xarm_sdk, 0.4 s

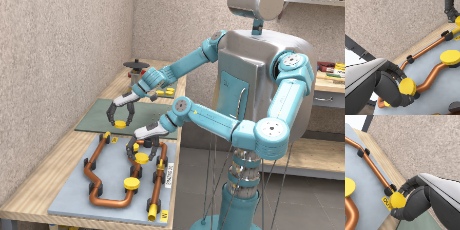R 549 -145 93, 10 -4 -99, 98 -19 10, 41, tips 16 17 124, 24 73 126, 6 73 125. L 548 134 89, 13 -7 -99, -97 19 -14, 41, tips 14 -15 124, 23 -71 125, 6 -71 126. Base. Camera 865 1060 634, -38 -85 -37, -92 38 8
right.set_servo_cartesian([549.1, -144.7, 93.5, 174.1, 1.5, 78.9])
right.set_gripper_position(360)
right.move_thumb(15.8, 17.4, 124.3)
right.move_index(24.4, 73.2, 125.7)
right.move_middle(6.4, 73.0, 125.2)
left.set_servo_cartesian([548.0, 133.9, 88.6, -172.1, -2.5, -101.5])
left.set_gripper_position(363)
left.move_thumb(13.6, -14.8, 124.2)
left.move_index(23.5, -71.0, 125.2)
left.move_middle(5.8, -70.7, 125.7)
base.move(0.0, 0.0, 0.0)

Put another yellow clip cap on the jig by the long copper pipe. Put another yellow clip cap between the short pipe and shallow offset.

right.set_servo_cartesian([608.6, -132.1, 70.8, 169.6, 2.2, 78.6])
right.set_gripper_position(230)
right.move_thumb(17.3, 44.4, 118.3)
right.move_index(22.3, 58.7, 122.6)
right.move_middle(6.2, 60.2, 121.3)
left.set_servo_cartesian([563.9, 137.3, 56.8, -170.1, -2.6, -101.6])
left.set_gripper_position(231)
left.move_thumb(16.6, -41.8, 119.2)
left.move_index(21.8, -56.4, 121.4)
left.move_middle(5.5, -56.6, 121.1)
